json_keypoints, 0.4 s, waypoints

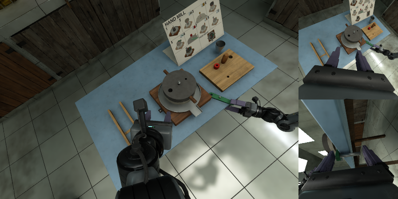R 363 -360 -23, 100 4 0, 0 0 -100, 86. L 637 -27 442, 19 -65 -73, -96 -27 -1, 50. Base. Camera 539 77 867, 31 -31 -90, -90 -39 -18
{"right": {"points": [242.9, -364.9, -22.7, 362.7, -359.6, 30.4, 362.9, -359.8, -75.4]}, "left": {"points": [613.8, 51.3, 529.9, 603.2, -36.5, 441.7, 670.1, -17.4, 442.1]}, "base": [0.0, 0.0, 0.000]}

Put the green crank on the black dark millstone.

{"right": {"points": [243.0, -365.0, -22.5, 362.9, -359.8, 11.9, 363.0, -359.9, -56.5]}, "left": {"points": [613.9, 51.4, 530.0, 603.3, -36.5, 441.8, 670.1, -17.4, 442.2]}}
